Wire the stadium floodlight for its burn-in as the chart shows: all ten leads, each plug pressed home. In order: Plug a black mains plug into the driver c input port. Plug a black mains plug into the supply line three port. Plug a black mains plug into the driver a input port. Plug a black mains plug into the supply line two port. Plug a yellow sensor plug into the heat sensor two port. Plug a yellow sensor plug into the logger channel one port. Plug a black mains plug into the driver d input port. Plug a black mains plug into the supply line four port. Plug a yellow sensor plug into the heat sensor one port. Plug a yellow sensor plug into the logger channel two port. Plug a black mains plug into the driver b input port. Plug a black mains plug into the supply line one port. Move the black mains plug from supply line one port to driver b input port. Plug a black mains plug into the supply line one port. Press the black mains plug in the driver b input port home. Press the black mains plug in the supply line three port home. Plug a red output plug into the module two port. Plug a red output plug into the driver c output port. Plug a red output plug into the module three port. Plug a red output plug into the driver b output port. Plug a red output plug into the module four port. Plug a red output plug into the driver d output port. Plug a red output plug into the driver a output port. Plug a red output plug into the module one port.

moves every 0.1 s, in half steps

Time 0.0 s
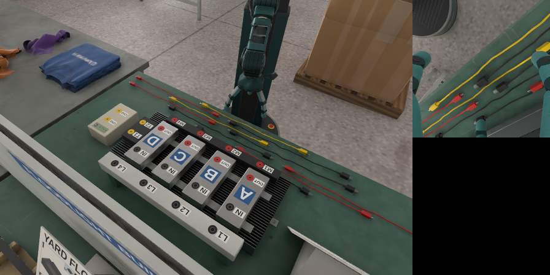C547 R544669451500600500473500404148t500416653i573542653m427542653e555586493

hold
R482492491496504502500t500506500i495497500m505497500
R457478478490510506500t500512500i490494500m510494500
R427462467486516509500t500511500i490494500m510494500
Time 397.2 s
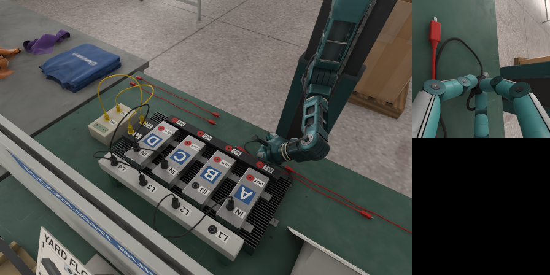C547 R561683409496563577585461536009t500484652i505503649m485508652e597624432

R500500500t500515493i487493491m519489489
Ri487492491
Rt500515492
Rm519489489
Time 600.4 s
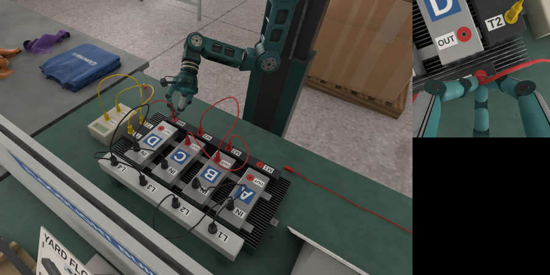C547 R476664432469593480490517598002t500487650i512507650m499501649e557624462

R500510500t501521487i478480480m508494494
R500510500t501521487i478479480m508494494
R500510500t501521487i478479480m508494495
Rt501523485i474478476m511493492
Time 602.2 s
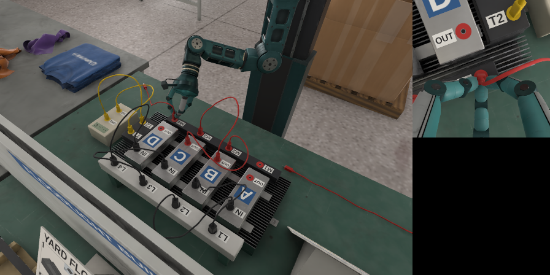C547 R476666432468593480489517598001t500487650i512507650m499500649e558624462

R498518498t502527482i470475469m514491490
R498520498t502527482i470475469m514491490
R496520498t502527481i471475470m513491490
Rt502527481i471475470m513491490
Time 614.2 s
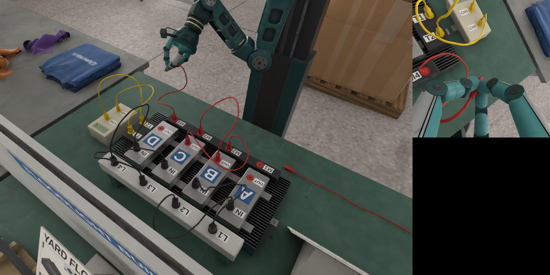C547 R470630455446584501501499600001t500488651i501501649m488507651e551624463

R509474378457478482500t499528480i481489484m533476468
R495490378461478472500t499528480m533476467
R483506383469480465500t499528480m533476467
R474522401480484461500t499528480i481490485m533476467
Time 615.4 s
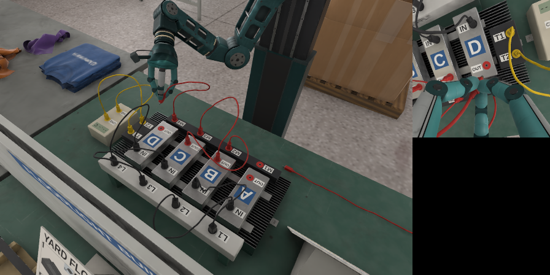C547 R466635420487594469490530595002t500488651i502501650m488507651e528619459

Rt498522486i493497495m526479476
Rt498522486i492497495m526479476
Rt498522486i492497495m526479476
R500500500t498522486i492496496m526479477
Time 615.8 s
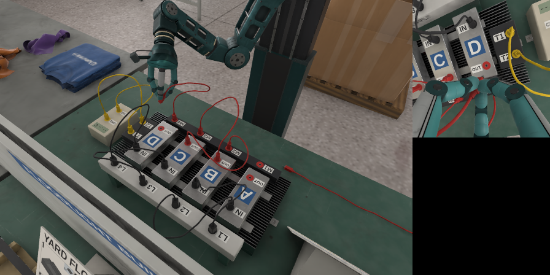C547 R465635420487594469490530595002t500488651i502501650m488507651e528619459

R496508496502500494500t498522486i492497496m526478477
R490522488503498484500t498522486i492497496m526478476
R485536481505496474500t498522486i492497495m526478476
R481544477505496466500t498522486i492497496m526478476
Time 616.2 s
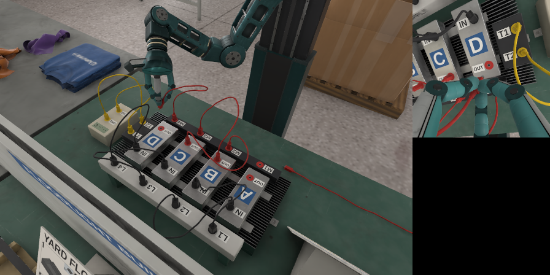C547 R464640417500596472492528596002t500488651i502501650m488507651e524617458

R481544479507496462500t498525483i490495494m529477472
R485542485507496462500t498527481i487493491m531476468
R488538492507496464500t498529478i484492488m534474464
R490536498507496468500t498529478i484492488m534474464
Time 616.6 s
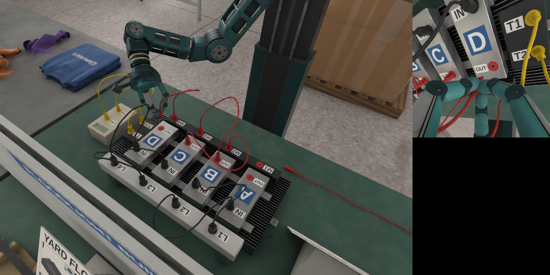C547 R461649415527594477496524597002t500488650i501501650m488507651e511610455

R492534502507496474500t498528480i484492489m532475468
R494534506505496482500t500526483i473484471m532481473
R494534506502498490500
R494534508t500524485i475486475m530482476
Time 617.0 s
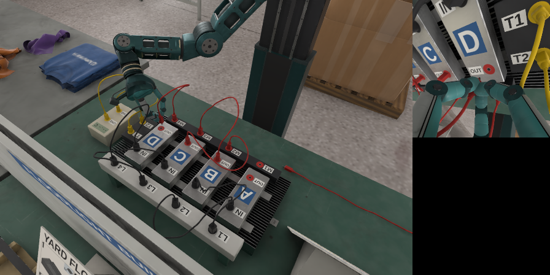C547 R460656416538590481497522598001t500490649i496498645m490506650e503604454

R496524506t500518490i486492488m524486483
R498512504500500500500t500519489i485491486m525486481
Rt500497503i509505508m498501503
Rt500500502i507504507m500500502
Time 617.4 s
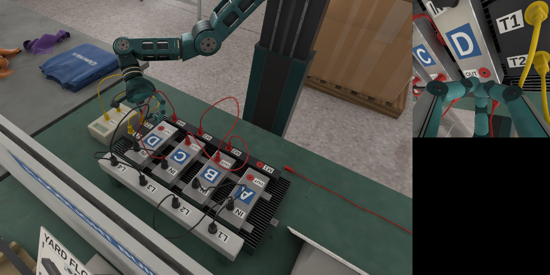C547 R460658416538590481497522598004t500487652i497498647m488507652e502603454

Rt500502502i506503507m501499502
Rt500506500i503502505m505497500
Rt500507499
Rt500509498i500500501m507496499
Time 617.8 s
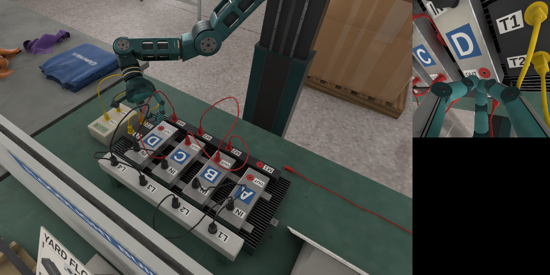C547 R460658416538590481497522598001t500488655i500500652m488507654e502603454

Rt500510498m508496498
Rt500506498i504502500m505497498
R492486506504500506500t500501497i509505500m502499497
R481470513505500516500
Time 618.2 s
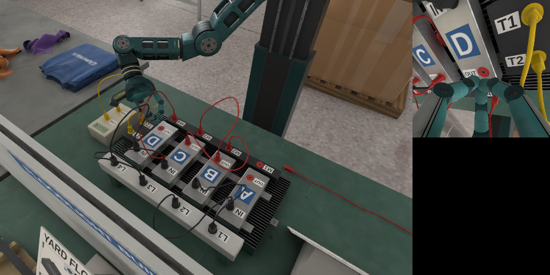C547 R459656417535592482496520598002t500489654i505503652m490506654e503604454

R475452519505502526500
R477442521505504534500
R483436519502504538500
R491436514498504542500
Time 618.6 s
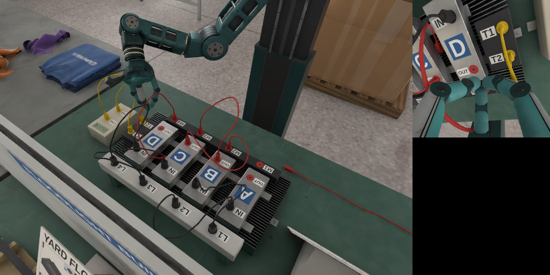C547 R454646421515598484494517598004t500490652i509505652m491505652e508608456

R500434506494502544500
R510432500494502546500t500498500i501501500m498501500
R522430493496500548500t500493500i506503500m493504500
R535430485498496548500t500491500i507504500m492505501
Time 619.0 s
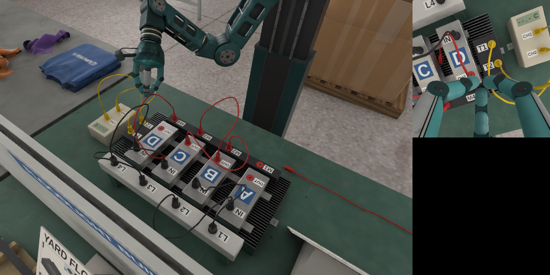C547 R454632421481596480490518598008t500487652i511506652m490506652e519615457

R547440472502492544500
R560456460504490540500t500497500
R564474458505490530500
R557486464505492520500
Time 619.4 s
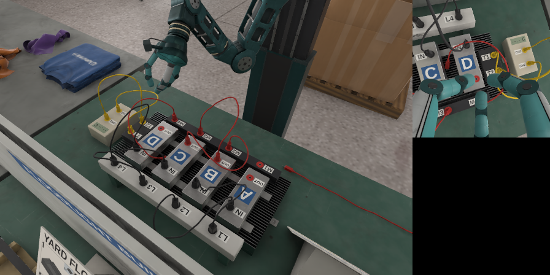C547 R467622413455587480478511597022t500481652i516509653m483510653e532620455

R537494477504494510500
hold
hold
R498502500
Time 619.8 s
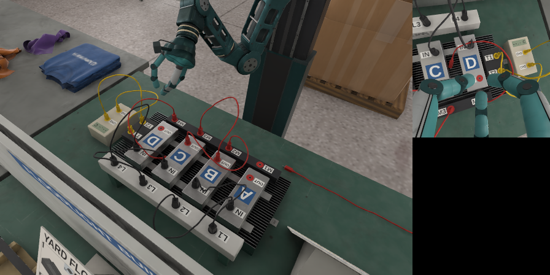C547 R470621412452586480476509597022t500481652i516509653m483510653e536621455

hold
R494502500492510498500
R482504501482526493500
R468512501470540487500
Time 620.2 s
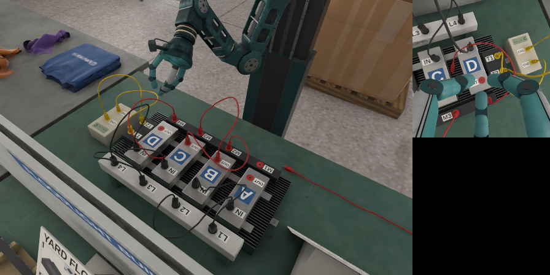C547 R467622411453586478488518598022t500481652i516509653m483510653e537622455

R458522498463550483500
R450534496459556482500
R444544492457558482500
R444552488457560482500
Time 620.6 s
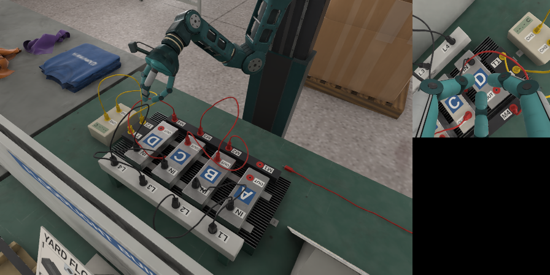C547 R457629410456585471530544585022t500481652i516509653m483510653e541623457

R449558486457558482500
R455562484463552487500
R461560482470542489500
R469552483480528493500
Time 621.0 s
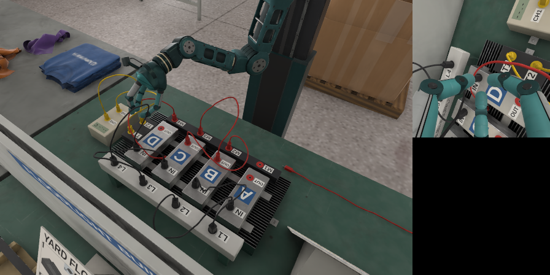C547 R449640407454583467558556559022t500481652i516509653m483510653e544623457

R475544483490514498500
R484530487
hold
hold
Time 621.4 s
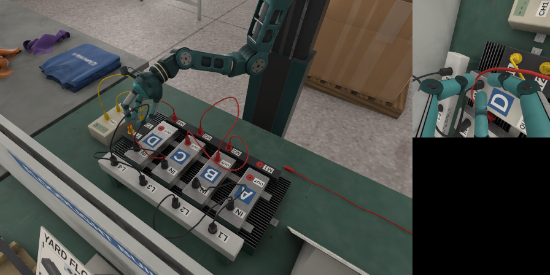C547 R445647404453582466562558553022t500481652i516509653m483510653e543623456

hold
R492510496
R484522489498502500500
R481528485
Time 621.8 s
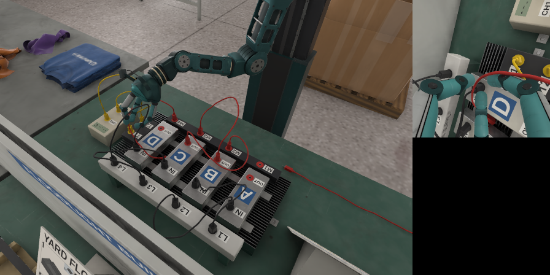C547 R443649403453581466563558552022t500481652i516509653m483510653e542623456

R482526487
R490514494
hold
hold
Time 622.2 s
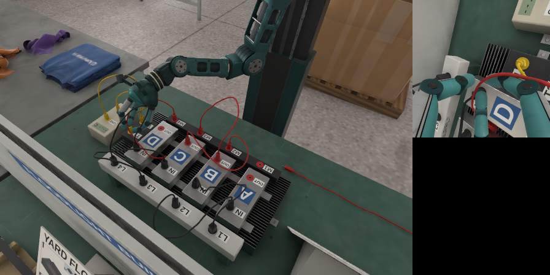C547 R441652402453581466563558552022t500481652i516509653m483510653e540622455

R500500500t500505500i495497500m505497500
hold
Rt500505500m505497500
Rt500505500i495497499m505497499
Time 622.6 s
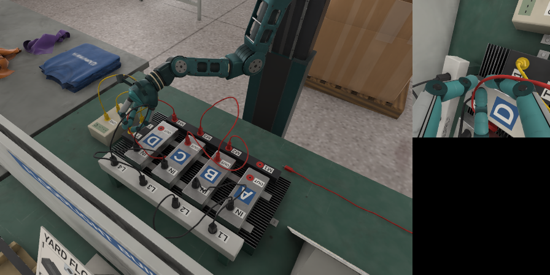C547 R441652401453581466563558552011t500486652i512507653m488507653e540622455

Rt500505500i495497500m505497500
Rt500505500m505497500
Rt500505500i495497500m505497500
Rt500506499i494497499m506496499
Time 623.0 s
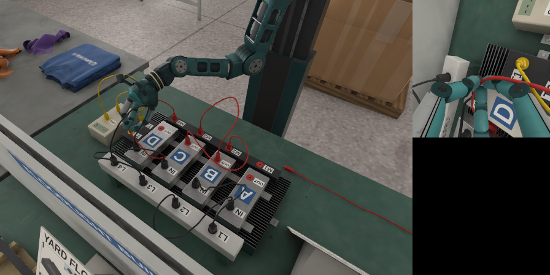C547 R441652402453581466563558552005t500489654i509505654m491505654e540622455

Rt500507499i493496499m507496499
Rt500503498i497498498m508496498
Rt500506497i494496497m507496496
Rt500511495i489494494m511493493
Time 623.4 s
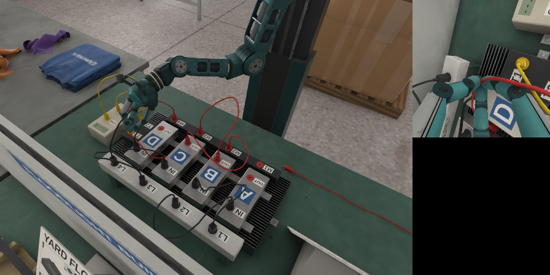C547 R441652401453581466563558552002t500489654i508505654m493504655e540622455

Rt500512495i487492493m513493492
hold
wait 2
R508486512498496500500t500513493i485492491m514492491
R515472525494494498500t500514493i485491491
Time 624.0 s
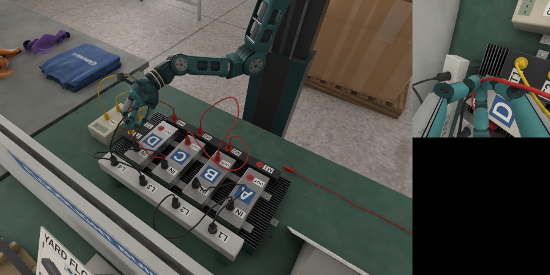C547 R442650403454581464562558552000t500490654i508504654m495503654e541622455

R519460533492494496500
R521456533492492496500
R523456533492490496500
R523458531490490496500
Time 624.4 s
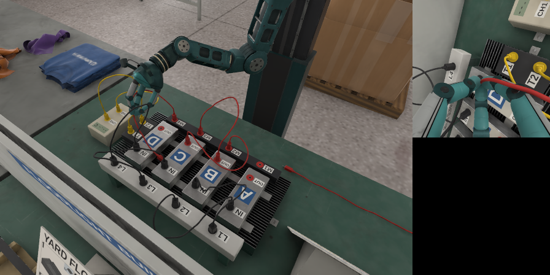C547 R447641410459580457561560552000t500490654i508504654m496502653e543623458

R525458531490490496500
R525458531490490496500
R527456529490488494500
R529458529488486494500
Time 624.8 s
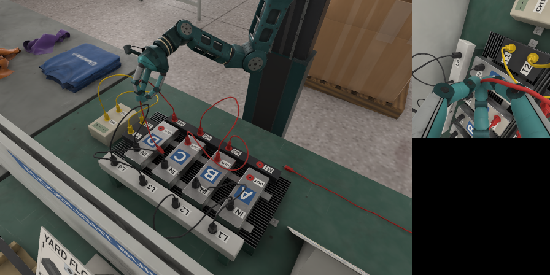C547 R452632416465578448559562553000t500491654i508504654m496502653e544623460

R529458529488486494500
R527458529488486494500
R525460525490488494500
R523466523492490494500
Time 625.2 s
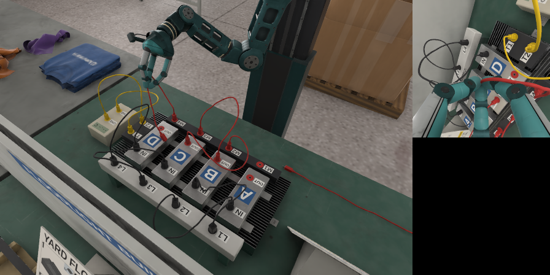C547 R458624421473575439556563553000t500491654i508504654m496502653e542623463

R514480513496492496500
R506494504498496498500
hold
hold
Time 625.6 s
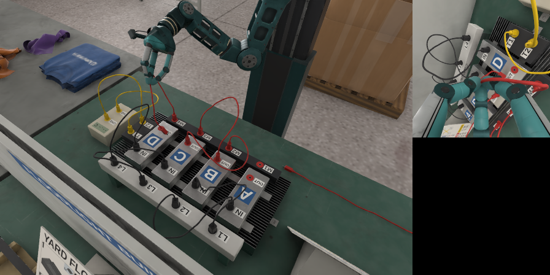C547 R460622422476574437556564553000t500491654i508504654m496502653e541623463

hold
R511496516498496498500
R523492533496492496500
R530490547494488496500
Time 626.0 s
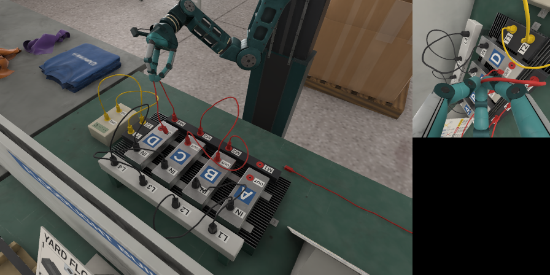C547 R462621425478573436555563554000t500491654i508504654m496502653e541623464

R534490551494486494500
R536492551494486494500
R536494551496488494500
R534500549498490494500
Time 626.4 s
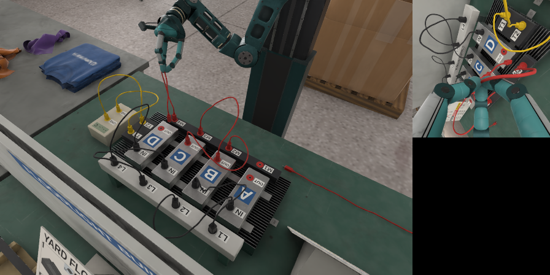C547 R470620438488571431552564557000t500491654i508504654m496502653e541623468

R534506549500494494500
R534516549504498492500
R534522549506502490500
R532526547506504490500
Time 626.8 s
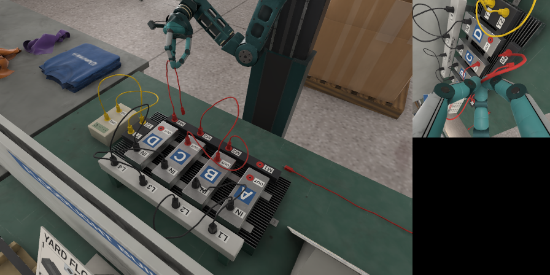C547 R477623448492573433556559558000t500491654i508504654m496502653e543623470

R530530545508506492500
R530532545508506490500
R530530545508506490500
R528526541508504492500
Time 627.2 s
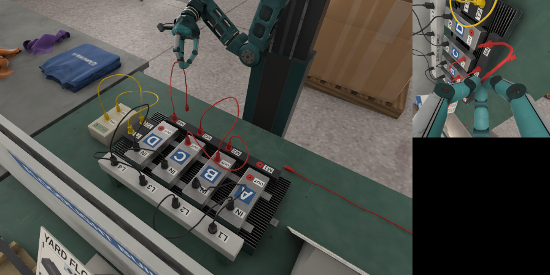C547 R484630458493577437562553558000t500491654i508504654m496502653e546623470

R525522535506504492500
R513514521
hold
R500500500
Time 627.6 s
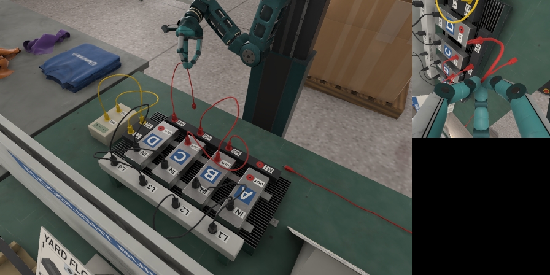C547 R486632461495579439564550559000t500491654i508504654m496502653e548623470

hold
hold
hold
hold
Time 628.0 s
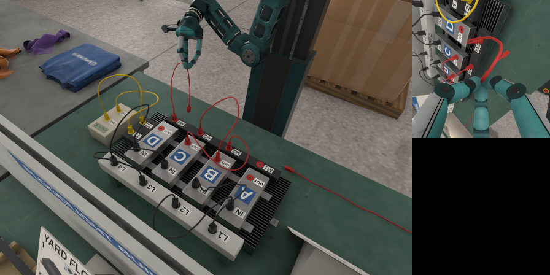C547 R486632461495579439564550559000t500491654i508504654m496502653e547623470

hold
hold
hold
hold
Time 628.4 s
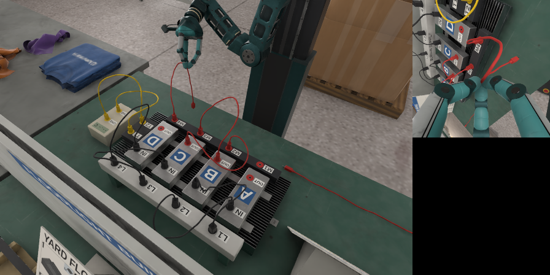C547 R486632461495579439564550559000t500491654i508504654m496502653e547623470

hold
hold
hold
hold
